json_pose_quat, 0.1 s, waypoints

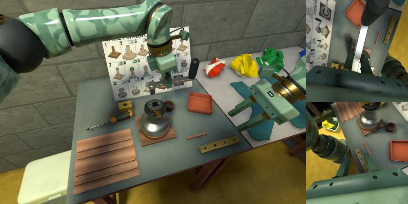R 463 -212 954, -10 57 -81, 99 16 -1, 44. L 587 -2 982, 9 -21 -97, -92 -38 0, 21. Base. Head 6 46. Camera 180 8 1296, 69 7 -72, 10 -100 0
{"right": {"position": [0.463, -0.212, 0.954], "rotation": [0.235, -0.620, -0.723, -0.195], "gripper": 0.044}, "left": {"position": [0.587, -0.002, 0.982], "rotation": [0.065, 0.826, -0.552, 0.095], "gripper": 0.021}, "base": [0.000, 0.000, 0.000], "head": [0.100, 0.797]}

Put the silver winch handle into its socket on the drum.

{"right": {"position": [0.462, -0.212, 0.954]}, "left": {"position": [0.586, -0.002, 0.979], "rotation": [0.063, 0.827, -0.551, 0.096], "gripper": 0.011}, "head": [0.102, 0.797]}
